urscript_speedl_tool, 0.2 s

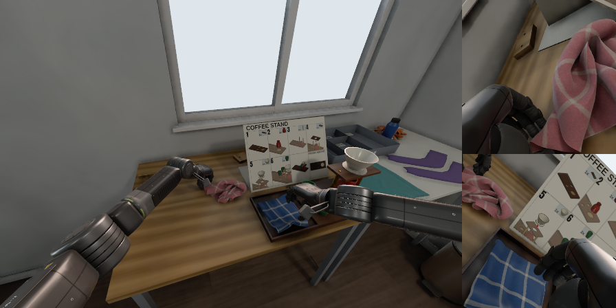R 223 473 384, -5 98 17, -28 -17 94, 51, tips 15 14 124, 21 79 125, 4 80 125, -12 80 122, -27 82 109. L -112 553 579, -5 99 16, -55 11 -83, 23, tips 15 -26 124, 21 -66 125, 4 -63 126, -13 -64 122, -28 -68 109. Base. Camera 1352, 1 55 83, 100 -1 0

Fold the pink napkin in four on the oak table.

speedl(in_tool([0.000, 0.000, 0.000, 0.00, 0.00, 0.00]), a=5) # right
rq_move(120) # right
set_thumb([0.000, 0.000, 0.000]) # right
set_index([0.000, 0.000, 0.000]) # right
set_middle([0.000, 0.000, 0.000]) # right
set_ring([0.000, 0.000, 0.000]) # right
set_little([0.000, 0.000, 0.000]) # right
speedl(in_tool([0.000, 0.000, 0.000, 0.00, 0.00, 0.00]), a=5) # left
rq_move(215) # left
set_thumb([0.000, -0.010, 0.000]) # left
set_index([0.000, 0.013, 0.000]) # left
set_middle([0.000, 0.020, 0.000]) # left
set_ring([0.000, 0.017, 0.000]) # left
set_little([0.000, 0.022, 0.000]) # left
set_base([0.000, 0.000, 0.00])
